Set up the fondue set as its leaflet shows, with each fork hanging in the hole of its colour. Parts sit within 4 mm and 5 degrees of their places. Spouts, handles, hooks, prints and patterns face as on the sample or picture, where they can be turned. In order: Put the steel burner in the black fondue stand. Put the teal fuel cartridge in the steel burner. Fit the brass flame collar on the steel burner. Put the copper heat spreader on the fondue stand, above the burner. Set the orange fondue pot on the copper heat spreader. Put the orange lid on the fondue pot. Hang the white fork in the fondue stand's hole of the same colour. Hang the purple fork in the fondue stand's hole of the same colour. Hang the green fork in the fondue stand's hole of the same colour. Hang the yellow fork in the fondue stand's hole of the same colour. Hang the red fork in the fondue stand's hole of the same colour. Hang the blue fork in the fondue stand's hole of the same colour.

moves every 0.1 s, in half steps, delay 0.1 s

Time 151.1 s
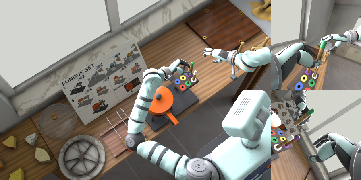C564 R573814437472589535421458545038t512514604i518564605m503565606e677777426 L549818421587549490482511402002t513471605i513450606m506463555e485840343

L502572498
L500570498
L500564498
L501552496
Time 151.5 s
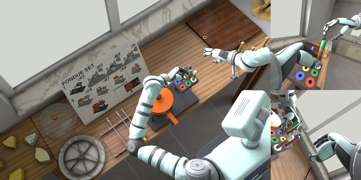C564 R573814437472589535421458545038t512514604i518564605m503565606e677777426 L549835421587549490482511402002t513471605i513450606m506463555e487851340

L501536496
L502520498
L500508498
L500500498
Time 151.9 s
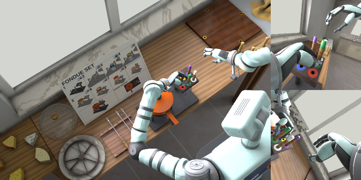C564 R573814437472589535421458545038t512514604i518564605m503565606e677777426 L549842421587549490482511402002t513471605i513450606m506463555e488854338

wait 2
Lt501496499i501504499
Lt499500500i500501500
Lt500501500i500499500
Lt500501500i500498500
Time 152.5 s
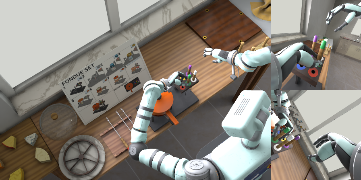C564 R573814437472589535421458545038t512514604i518564605m503565606e677777426 L549843421587549490482511402004t513472605i513449606m506463555e488854338

Lt501502500i500498500
Lt500503500i499497500
Lt500504499i499497499m500500502
Li500498499
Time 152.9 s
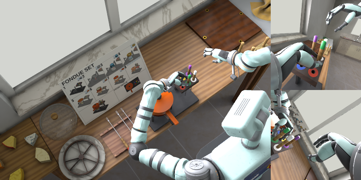C564 R573814437472589535421458545038t512514604i518564605m503565606e677777426 L549842421587549490482511402008t513475605i513446606m506463555e488854338

Lt500501500m500502504
Lm500502504
hold
hold
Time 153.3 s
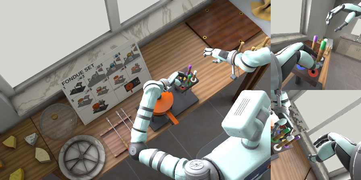C564 R573814437472589535421458545038t512514604i518564605m503565606e677777426 L549843421587549490482511402009t513477605i513445605m506465559e488854338

Lm499499501
hold
Lm500499501
L500496498i500501500m500499501
L492492499m500499501
L480484501503502504500m500499501
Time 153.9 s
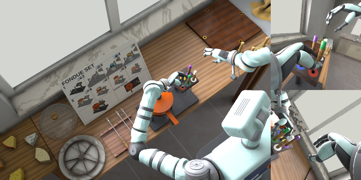C564 R573814437472589535421458545038t512514604i518564605m503565606e677777426 L549842421587549490482511402010t513476605i513445605m505464561e488854338

L459474498505504507500
L436464492510504513500m500500501
L423462473515506520500
L426470451518508526500
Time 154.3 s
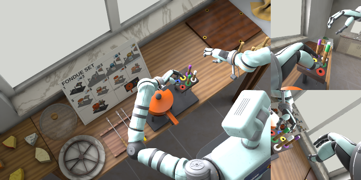C564 R573814437472589535421458545038t512514604i518564605m503565606e677777426 L537837420582556490479515403009t513476605i513445605m505464562e484847336

L432478438518510528500
L434482435519510530500
L434482435521510529500e479484453
L434482435521510529500
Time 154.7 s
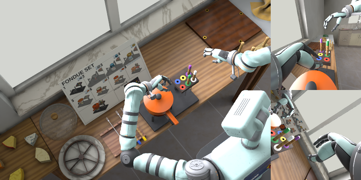C564 R573814437472589535421458545038t512514604i518564605m503565606e677777426 L521833407567574495468523408009t513476605i513445605m505464562e478843324

L436482437519510530500
L436482437519510532500
L438486437519512532500
L442492438519512530500
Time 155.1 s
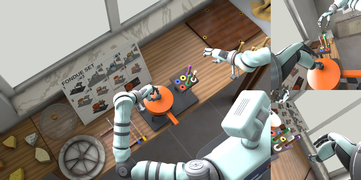C564 R573814437472589535421458545038t512514604i518564605m503565606e677778426 L506830394548587504456528415009t513476605i513445605m505464562e474838311

L445500444519512530500
L449510447519512530500
L456522452521512529500e504522459
L463532457521512529500e509534464
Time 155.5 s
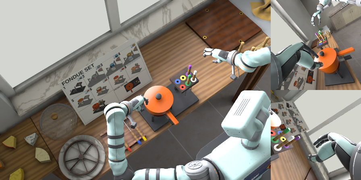C564 R573814437472589535421458545038t512514604i518564605m503565606e677778426 L493832382529595514443529423009t513476605i513445605m505464562e475840300

L471546466519512530500e511542468
L480560473519514530500e518554473
L489576479518514528500e525570480
L496588488516514528500e534580485
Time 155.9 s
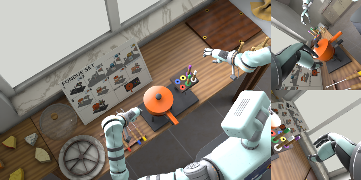C564 R573814437472589535421458545038t512514604i518564605m503565606e677778426 L486844375509596527429526434009t513476605i513445605m505464562e479852293

L503600493516516528500e543588491
L505602495518516528500e553592492
L507600495516514526500e562588495
L506594497516512524500
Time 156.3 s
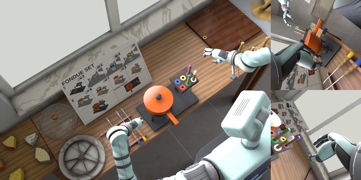C564 R573814437472589535421458545038t512514604i518564605m503565606e677778426 L486866374494591540418518446009t513476605i513445605m505464562e491873291

L506576497513510520500
L504554497508506513500
L502530498503502508500
hold
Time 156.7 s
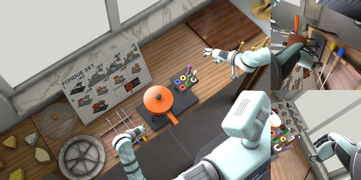C564 R573814437472589535421458545038t512514604i518564605m503565606e677778426 L486882374485586548413512452009t513476605i513445605m505464562e501883290

L502498500
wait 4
L502496500
hold
L502496500
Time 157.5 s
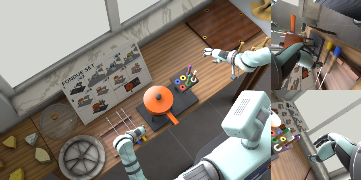C564 R573814437472589535421458545038t512514604i518564605m503565606e677778426 L486882374484586548413511452009t513476605i513445605m505464562e501883290

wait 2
L502508500
L502520500
L502526498502502502500e521518507
L502524498e521518507
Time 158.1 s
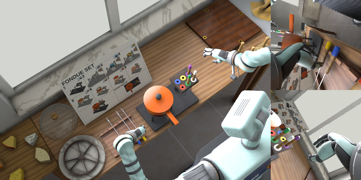C564 R573814437472589535421458545038t512514604i518564605m503565606e677778426 L486886374484586548413511452009t513476605i513445605m505464562e504885290

L504512499500500500500
hold
L502498498t500500499
hold
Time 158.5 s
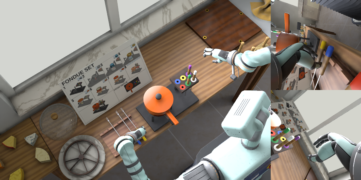C564 R573814437472589535421458545038t512514604i518564605m503565606e677778426 L487889374484586549412511453009t512476605i513445605m505464562e505886290

hold
hold
Lt500497500i500504500
hold
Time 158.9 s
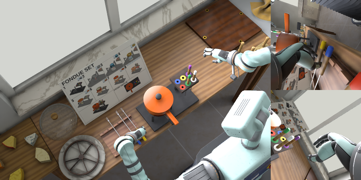C564 R573814437472589535421458545038t512514604i518564605m503565606e677778426 L487889374484586549412511453008t512475604i513445605m505464562e505886290

Li500505500
Lt500497500i500505500
Lt500501500i500501500
Lt501497499i501504498m500500499
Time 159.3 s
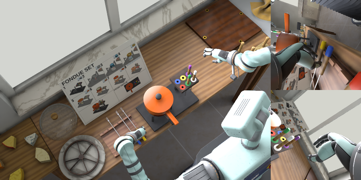C564 R573814437472589535421458545038t512514604i518564605m503565606e677778426 L487889374484586549412511453004t512473604i513449606m505464562e505886290

Lt501495499i501506498m500500497
Lt501493498
Lm500500497
Lm500500497
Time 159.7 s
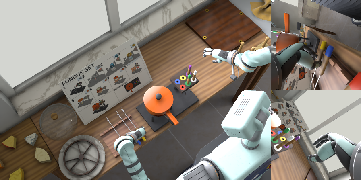C564 R573814437472589535421458545038t512514604i518564605m503565606e677778426 L487889374484586549412511453003t513473604i513450605m505464560e505886290

hold
Lt500495499i501506498m500500497
hold
L500488500500500498500
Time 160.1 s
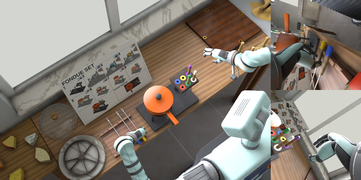C564 R573814437472589535421458545038t512514604i518564605m503565606e677778426 L487889374484586549412511453003t513473604i513451605m506463556e505886290

L500472500497498496500
L500448500495496493500
L500420500492492487500m500499499e446454506
L500402502491488483500e439440511
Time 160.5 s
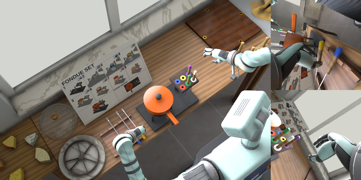C564 R573814437472589535421458545038t512514604i518564605m503565606e677778426 L486878374488589545415514449003t513473604i513451605m506463555e497879291

L501394506491484483500e439432511
L501390506491482483500e443428513
L503390506491480481500e447424512
L503390506493480481500e453420513
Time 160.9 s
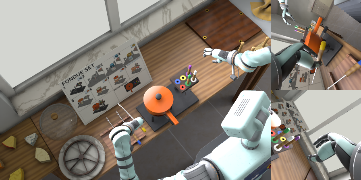C564 R573814437472589535421458545038t512514604i518564605m503565606e677778426 L487854376495593537425521437004t513473604i513451605m506462555e484863292

L501390506493480481500e460418514
L503390508493480481500e466414515
L505390509491480479500e470414519
L512392514490480477500
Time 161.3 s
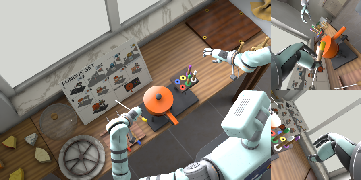C564 R573814437472589535421458545038t512514604i518564605m503565606e677778426 L487830377504595530440526425004t513473604i513451605m506462555e476843295

L522398523488480475500
L529408530486482474500
L536420537485486470500
L545434544485488468500
